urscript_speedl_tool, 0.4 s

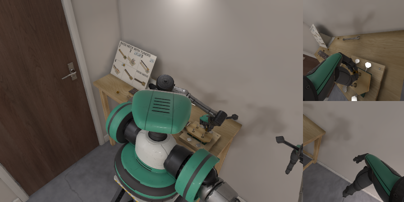R 619 804 514, 1 100 0, 67 0 74, 96, tips 15 -11 123, 24 105 124, 6 105 125, -10 40 66, -21 39 59. L 337 941 835, -1 100 0, 18 0 -98, 9, tips 16 -34 124, 24 -56 125, 6 -60 125, -10 -43 56, -22 -42 51. Base. Camera 1890, 0 65 76, 100 0 0

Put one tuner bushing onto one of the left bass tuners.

speedl(in_tool([0.000, 0.000, 0.000, 0.00, 0.00, 0.00]), a=5) # right
rq_move(0) # right
set_thumb([0.000, 0.000, 0.000]) # right
set_index([0.000, 0.000, 0.000]) # right
set_middle([0.000, 0.000, 0.000]) # right
set_ring([0.000, 0.000, 0.000]) # right
set_little([0.000, 0.000, 0.000]) # right
speedl(in_tool([0.000, 0.001, 0.047, 0.00, 0.00, 0.00]), a=5) # left
rq_move(255) # left
set_thumb([-0.003, -0.004, -0.001]) # left
set_index([0.000, 0.002, 0.001]) # left
set_middle([0.000, 0.000, 0.000]) # left
set_ring([0.000, 0.000, 0.000]) # left
set_little([0.000, 0.000, 0.000]) # left
set_base([0.000, 0.000, 0.000])
